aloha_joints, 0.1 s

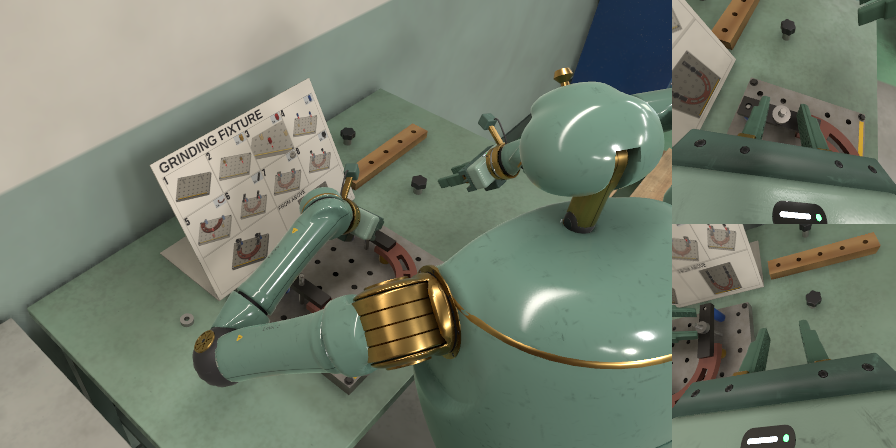R joints 112 43 -113 130 58 -63 -85, 502 -89 156, 64 36 -68, 49 -87 1, 40. L joints 41 46 -40 127 77 -73 -155, 474 105 113, 45 -62 -64, -81 -59 0, 38. Torso joints 307. Base. Camera -334 489 960, 67 -26 -70, -33 -94 3
[0.718, 0.803, -0.702, 2.219, 1.346, -1.275, -2.708, 0.35, 1.949, 0.752, -1.969, 2.264, 1.004, -1.099, -1.483, 0.37, 0.307, 0.000, 0.000, 0.000]

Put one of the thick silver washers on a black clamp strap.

[0.799, 0.804, -0.703, 2.235, 1.414, -1.340, -2.645, 0.35, 1.950, 0.752, -1.968, 2.264, 1.005, -1.099, -1.483, 0.37, 0.306, 0.000, 0.000, 0.000]
